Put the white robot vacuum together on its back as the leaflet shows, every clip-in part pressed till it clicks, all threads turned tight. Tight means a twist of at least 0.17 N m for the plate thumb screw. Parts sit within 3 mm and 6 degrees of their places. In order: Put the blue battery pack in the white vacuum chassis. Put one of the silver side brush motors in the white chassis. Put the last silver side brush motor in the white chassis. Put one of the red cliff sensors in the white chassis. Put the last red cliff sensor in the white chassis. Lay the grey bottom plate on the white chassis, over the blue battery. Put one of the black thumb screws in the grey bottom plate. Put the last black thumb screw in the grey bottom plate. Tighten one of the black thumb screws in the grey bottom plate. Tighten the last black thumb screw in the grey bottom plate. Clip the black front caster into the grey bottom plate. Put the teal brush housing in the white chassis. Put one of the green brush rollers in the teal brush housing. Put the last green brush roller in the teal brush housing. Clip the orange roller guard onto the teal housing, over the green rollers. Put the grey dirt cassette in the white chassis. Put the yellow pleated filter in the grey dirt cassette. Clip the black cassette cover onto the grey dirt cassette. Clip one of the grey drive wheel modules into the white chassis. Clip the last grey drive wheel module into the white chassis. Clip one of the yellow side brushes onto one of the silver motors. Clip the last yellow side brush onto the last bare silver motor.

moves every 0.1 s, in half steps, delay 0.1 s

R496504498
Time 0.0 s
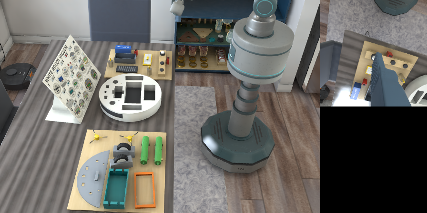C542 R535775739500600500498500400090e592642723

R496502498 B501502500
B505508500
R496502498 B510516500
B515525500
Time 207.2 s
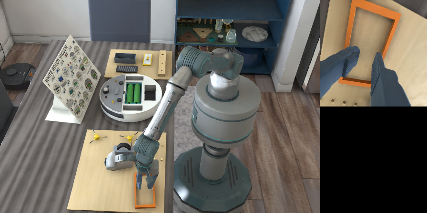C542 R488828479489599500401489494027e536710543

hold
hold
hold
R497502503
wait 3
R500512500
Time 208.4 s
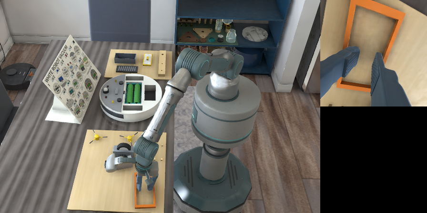C542 R488833479491600499401491493027e534713542

R496520500500500500508
R494512499
R493508501500500500512
hold
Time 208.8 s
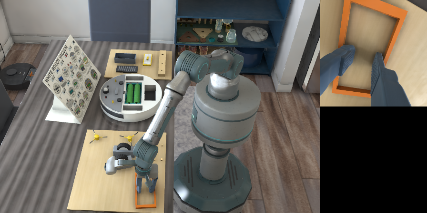C542 R488835479490600499401490493037e534715542

R496504500500500500507
R495504502
R496504500
hold
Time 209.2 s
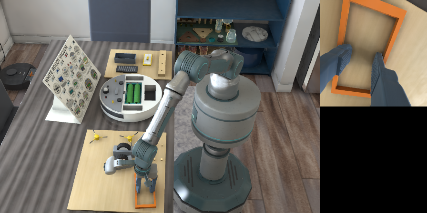C542 R487835479491600499401491493040e533715542

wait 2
R497492501
R497476501
R497450501
R497430503
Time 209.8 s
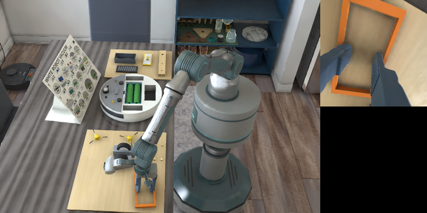C542 R487833479491600499401490493040e534714542

R496426509
R494436523
R489452557
R484462592500502500500
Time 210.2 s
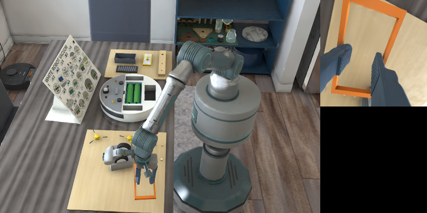C542 R487820481490600499401490493040e536705547

R480476619
R480486629
R481496632503502499500
R481500632
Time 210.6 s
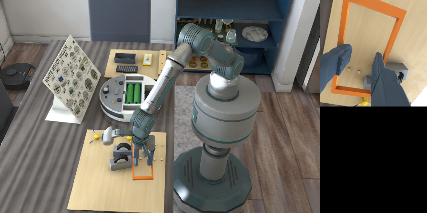C542 R483813506490599498401490494040e536690563

R481502632
R480502634501502498500
R480500634
R478500633
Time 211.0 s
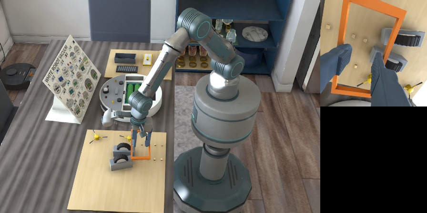C542 R480813532490599499401490495040e535683577

R479500631
R479502631503502499500
R480502634
R478500633
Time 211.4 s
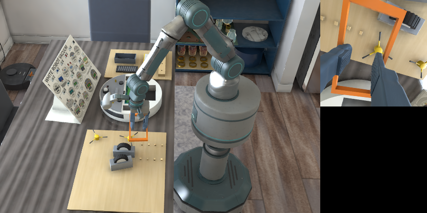C542 R477813559490600499401490496040e534679590

R478500633502502501500
R478500633
R478502633
R478502633503502499500
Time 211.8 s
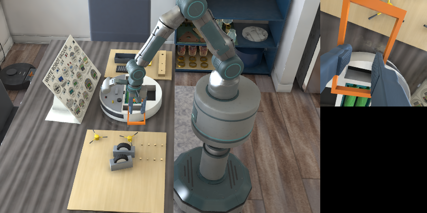C542 R474812582490599499401490497040e533677600

R476502632
R477504630
R478512624502502501500
R480520614
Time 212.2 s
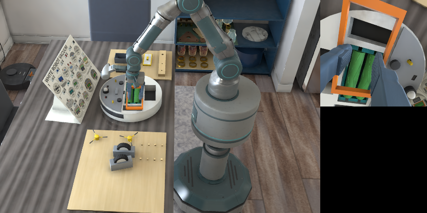C542 R470813612490600499400490497040e531677615

R485526581503502499500
R488526545
R491520516
hold
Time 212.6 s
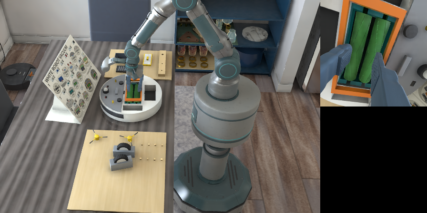C542 R468817626491600499400491498040e528679621

hold
hold
hold
hold
